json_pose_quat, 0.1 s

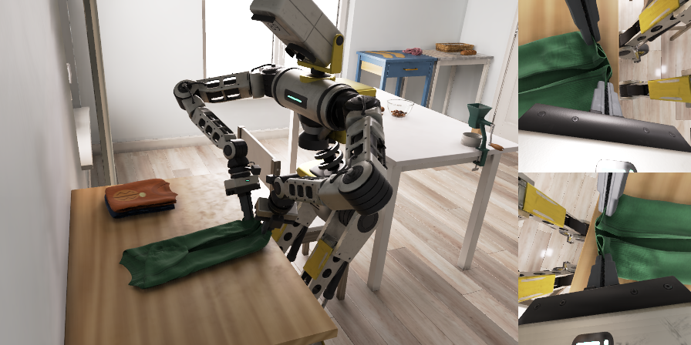R 248 -7 40, -1 47 -88, 92 36 18, 4. L 238 88 40, 1 -47 -88, -92 33 -19, 4. Base. Camera 793 1041 710, -44 -80 -41, -88 47 3
{"right": {"position": [0.248, -0.007, 0.040], "rotation": [0.137, -0.530, -0.812, -0.202], "gripper": 0.004}, "left": {"position": [0.238, 0.088, 0.040], "rotation": [0.133, 0.540, -0.806, 0.204], "gripper": 0.004}, "base": [0.000, 0.000, 0.000]}

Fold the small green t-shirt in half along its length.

{"right": {"position": [0.251, -0.007, 0.050], "rotation": [0.146, -0.556, -0.792, -0.204], "gripper": 0.001}, "left": {"position": [0.241, 0.088, 0.050], "rotation": [0.143, 0.567, -0.785, 0.204], "gripper": 0.002}}
